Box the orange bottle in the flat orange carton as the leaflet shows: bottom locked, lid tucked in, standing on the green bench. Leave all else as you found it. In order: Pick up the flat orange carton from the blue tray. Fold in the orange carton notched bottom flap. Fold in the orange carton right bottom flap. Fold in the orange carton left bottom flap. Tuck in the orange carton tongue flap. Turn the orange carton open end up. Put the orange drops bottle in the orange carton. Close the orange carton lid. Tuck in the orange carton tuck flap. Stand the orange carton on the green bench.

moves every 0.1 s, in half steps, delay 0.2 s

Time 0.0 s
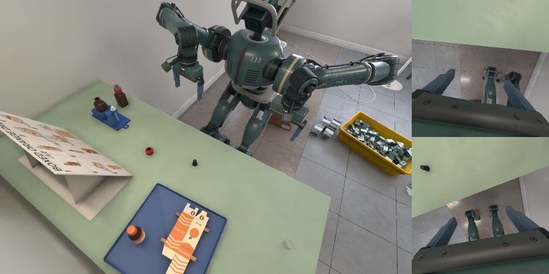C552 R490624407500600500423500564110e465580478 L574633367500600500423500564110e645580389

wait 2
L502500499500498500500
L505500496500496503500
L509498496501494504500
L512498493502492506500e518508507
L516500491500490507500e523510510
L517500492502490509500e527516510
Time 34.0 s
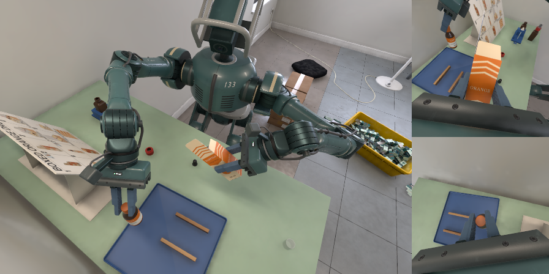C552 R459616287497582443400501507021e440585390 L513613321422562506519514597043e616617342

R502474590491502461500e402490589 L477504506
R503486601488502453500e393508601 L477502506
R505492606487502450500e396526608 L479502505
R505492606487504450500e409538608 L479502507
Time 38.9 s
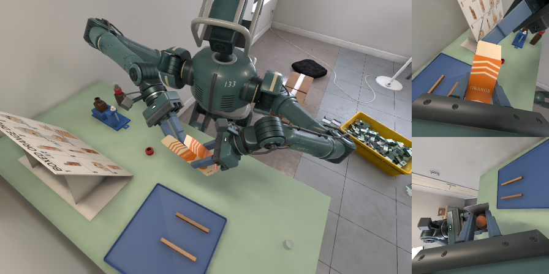C552 R490602325549546426434575503024e413577423 L497615325422563506519514597044e606615337

hold
hold
hold
R492492507504494501500
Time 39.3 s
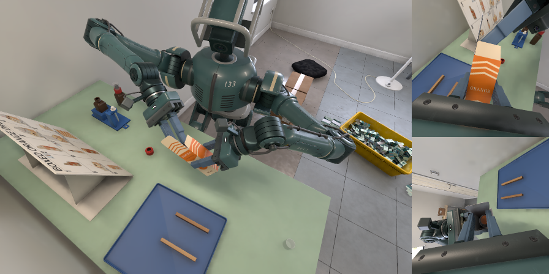C552 R490602325549546426434575503025e413577423 L497615325422563506519514597044e606615337

R483486512511488500500
R479486514515484499500
R485486512516482498539
R493490509516480498500
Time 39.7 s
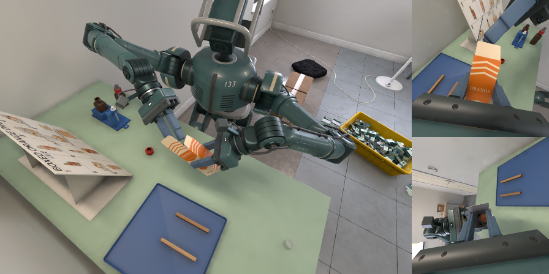C552 R487600327553550431433575503025e411580423 L497615325422563506519514597043e606615337

R498496505515482499500
R501500502510490499500
R503500501504496499500
hold
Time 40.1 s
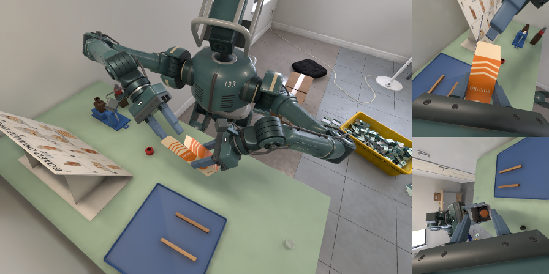C552 R486598329561556444434575503046e409586419 L497615325422563506519514597043e606615337

hold
hold
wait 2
R509512495
R518522490
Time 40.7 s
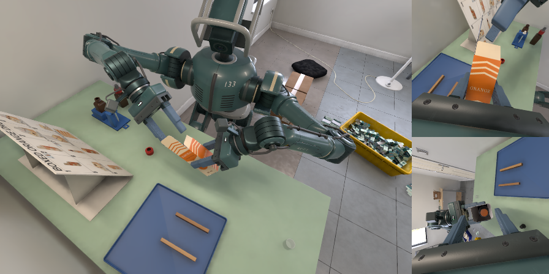C552 R486598329562557446434575503064e409587418 L497615325422563506519514597043e606615337

R522524490
R519518493
R512510498
hold
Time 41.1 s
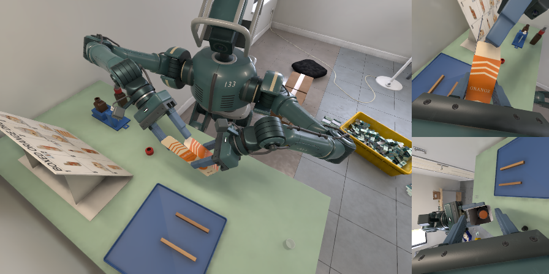C552 R490602327562557446434575503064e410587416 L497615325422563506519514597043e606615337

hold
R500500500500500500460
R500500500500500500460
R500500500500500500460
R500500500500500500460
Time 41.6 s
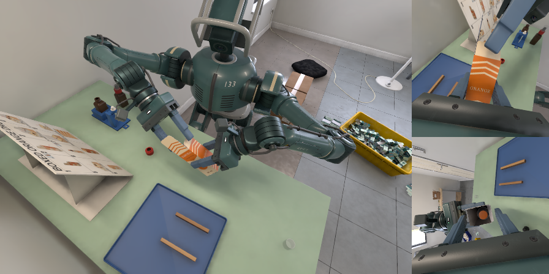C552 R491603327562557446434575503064e410587415 L497615325422563506519514597043e606615337

R500498500500500500464
hold
R500500500
hold
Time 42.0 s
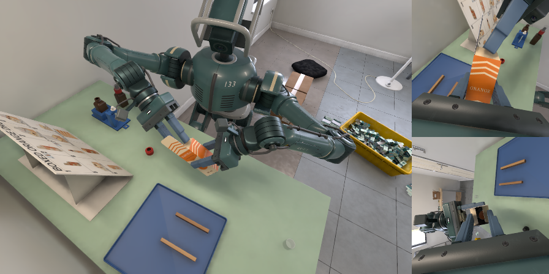C552 R491603327562557446434575503031e410587415 L497615325422563506519514597044e606615337

hold
hold
hold
R504504499
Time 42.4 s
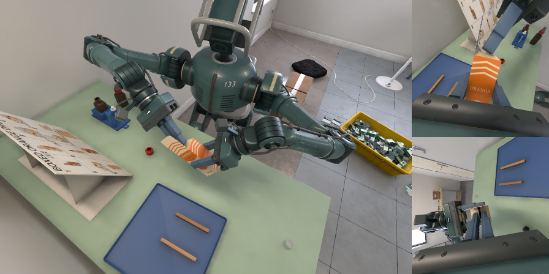C552 R491603327562557446434575503007e410587415 L497615325422563506519514597043e606615337

R508508497
R508508497
R504504499
hold
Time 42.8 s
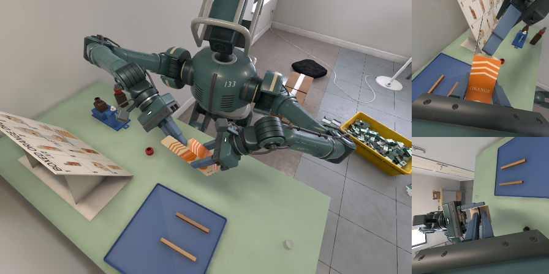C552 R491604326562557446434575503007e411587414 L497615325422563506519514597043e606615337

R502500499
hold
hold
hold
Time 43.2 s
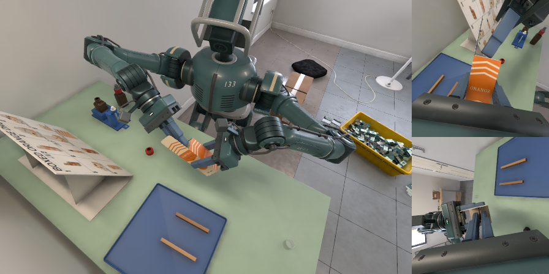C552 R492605326562557446434575503007e411587414 L497615325422563506519514597043e606615337

hold
R484486510501500497500e495496515
R468472518505504496500
R464468519513512489500
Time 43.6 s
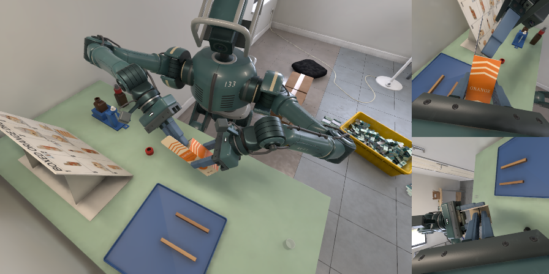C552 R492604326562557446434575503007e411587414 L497615325422563506519514597043e606615337

R472474516524518483500
R480482509534526475500
R489490506541532471500
R493494505542534468500
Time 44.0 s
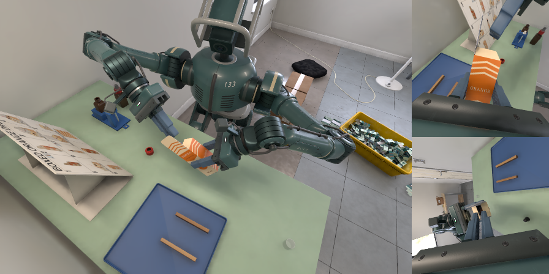C552 R485598330562558447443580520007e409586419 L497615325422563506519514597043e606615337

R495494504542534468500e507482508
R494496502544534468500
R495496504542534468500
R493496505542534468500
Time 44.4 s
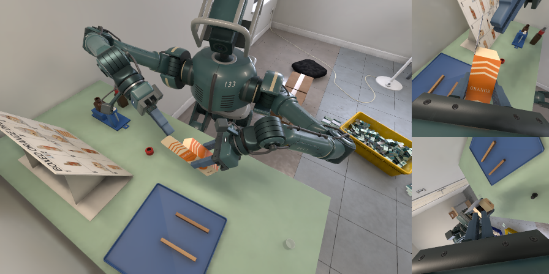C552 R483597331563559450468579553007e410583421 L497615325422563506519514597043e606615337

R493492505542534468500
R494494502544534470500e509482507
R494492502543532470500
R489490493539526473500
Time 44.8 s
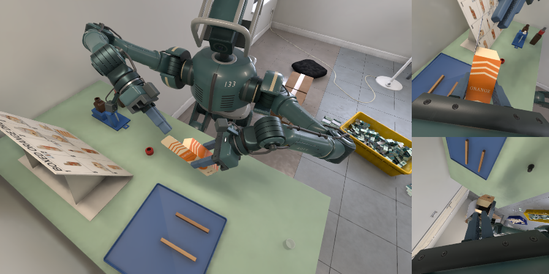C552 R482596332565560453508556582007e411580422 L497615325422563506519514597043e606615337

R485488482535518479517
R485488469525508487500
R486488465513502493500
R492492477506500498500
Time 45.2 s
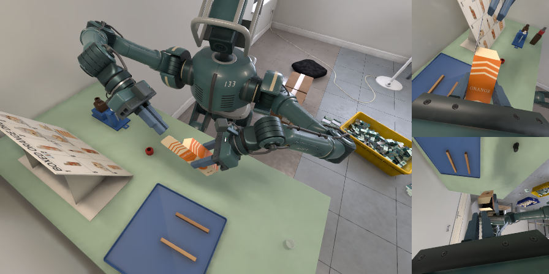C552 R479594330567561458529530591007e413578421 L497615325422563506519514597043e606615337

R497498492
hold
hold
hold
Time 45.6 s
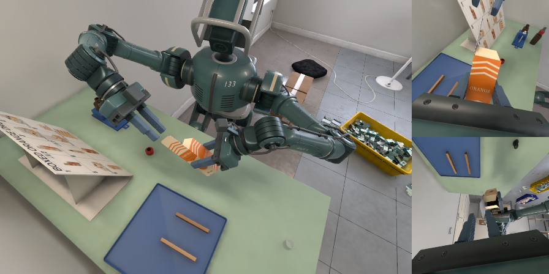C552 R478592325569562461531523592024e416579415 L497615325422563506519514597043e606615337

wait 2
R520518491497500499500
R540536482496500499500
R545542478496502501500e513500483
R541534484496504501500e513496489
R530522502497504499500e503496503
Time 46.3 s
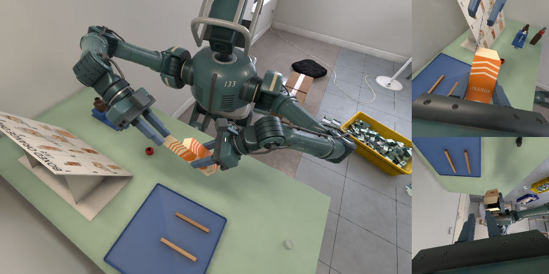C552 R482596323569561460531525592024e417579413 L497615325422563506519514597043e606615337

R519518517497504499500e493494517
R515514518494508500500
R518512515489512500500
R511508513485514501500
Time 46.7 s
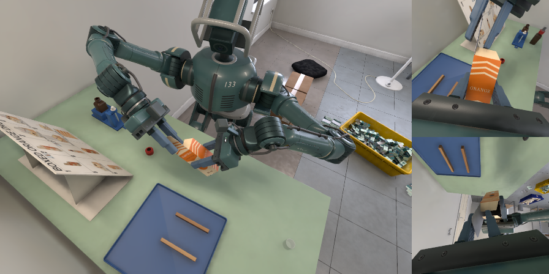C552 R489602323568560457534527590024e418578414 L497615325422563506519514597044e606615337

R503502514485516501500
R498498511
R496496512
R495498517
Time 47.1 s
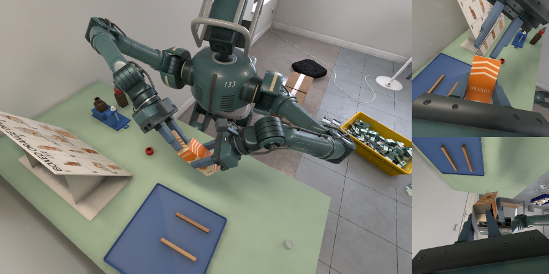C552 R491604326562555444543536583024e417574421 L497615325422563506519514597043e606615337

R497498522
R500498525506492500500
R503502527515482501500
R505506520521476499500
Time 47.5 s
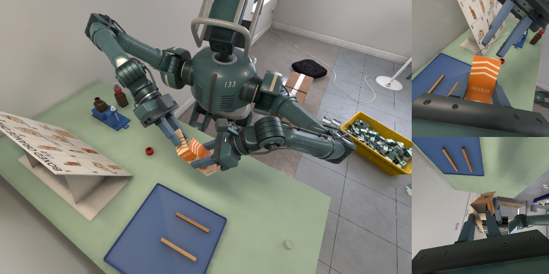C552 R490603329562555443544536582024e415574424 L497615325422563506519514597043e606615337

R508506516523474498500
R508506510525472500500
R506504504523472500500
R504502501523474498500
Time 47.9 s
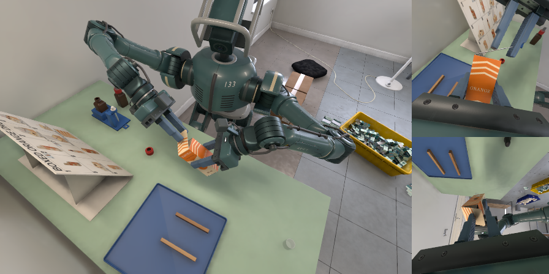C552 R491604334570561462530524593024e414578419 L497615325422563506519514597043e606615337

R504502499521476499500
R504502499519476500500
R503504497517480500500
R501502491
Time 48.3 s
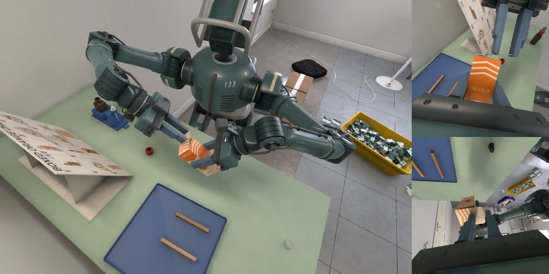C552 R492604335575565488510507599024e419582408 L497615325422563506519514597043e606615337

R498498484498502501500
R497496478489512500500e499490509
R495498474485516501528
R494496477485516501500
